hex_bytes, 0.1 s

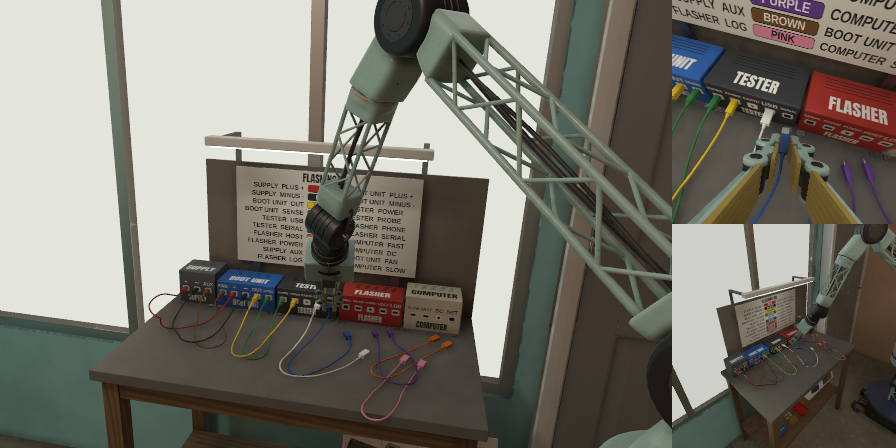R 6 600 1271, 2 83 56, 100 0 -3, 14. Camera 694, 1 28 96, 100 -4 0

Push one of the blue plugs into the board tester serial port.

8217E085B7AF801886FFF
